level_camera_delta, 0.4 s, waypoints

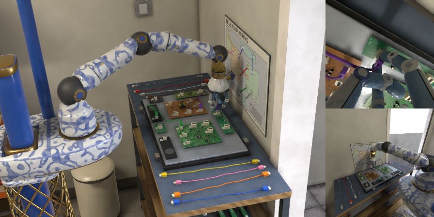R 180 981 1748, -2 100 3, 18 4 -98, 19, tips 0 28 102, 12 2 149, -12 1 148. Base. Camera 1053, -3 49 87, 100 6 0

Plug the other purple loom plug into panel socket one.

R500501500497500499485t500500500i488500496m512500496 B500500500
